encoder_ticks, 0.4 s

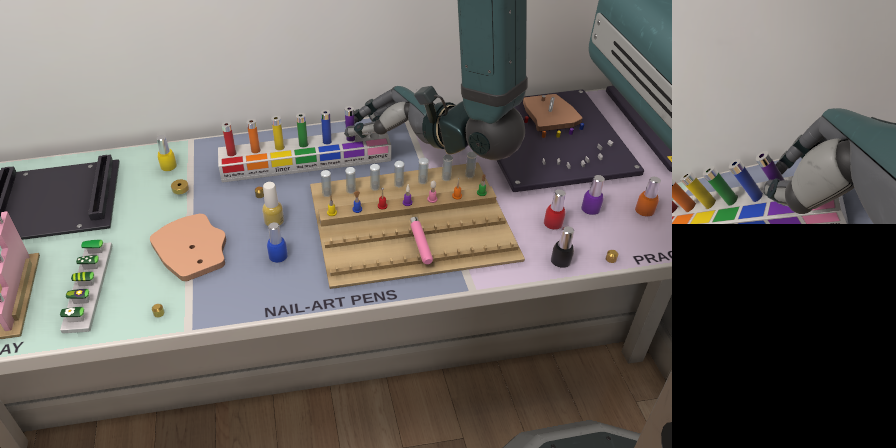R joints -37 91 98 -80 74, 475 353 57, 22 88 -42, 97 -24 1, 2, tips 15 34 124, 16 57 125, 6 45 64. Torso joints 825. Base. Camera -391 500 674, 72 -9 -68, -17 -98 -5
1632,3082,3163,1141,2894,2,15,34,124,16,57,125,6,45,64,825,0,0,2048

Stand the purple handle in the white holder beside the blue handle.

1632,3085,3159,1143,2893,0,16,45,121,18,45,121,6,45,63,825,0,0,2048
